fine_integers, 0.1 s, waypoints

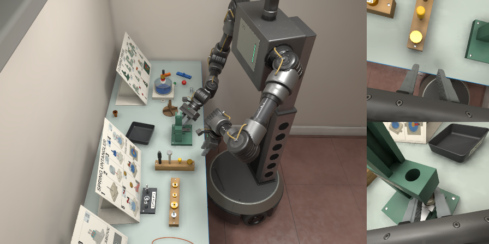R 454 -38 53, 74 36 -57, 41 -91 -5, 24. L 389 204 95, 34 -9 -94, -27 -96 0, 36. Base. Camera 788 1246 1404, -19 -68 -71, -96 26 1
45422,-3840,5317,-25405,-5040,-13167,2352,38864,20379,9460,30172,-4212,5476,3556,0,0,0

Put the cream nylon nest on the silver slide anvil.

45278,-3554,4855,-25606,-5319,-13312,1,38875,20332,9394,30118,-4291,5568,3555,-2,0,-13
